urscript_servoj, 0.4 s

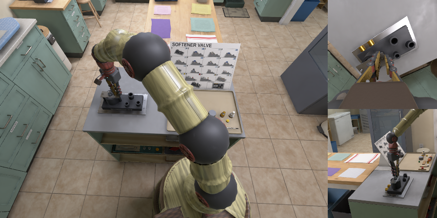R joints -21 29 25 73 0 54 71, 660 245 123, -1 0 -100, -76 -64 0, 15. Torso joints 266. Camera 44 173 861, 49 -17 -86, -32 -95 0
servoj([-0.3698, 0.4985, 0.4296, 1.2706, 0.0022, 0.9420, 1.2386])
rq_move(225)
set_torso([0.266])

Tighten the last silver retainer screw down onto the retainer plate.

servoj([-0.3758, 0.4786, 0.4017, 1.2572, -0.0005, 1.0029, 0.8900])
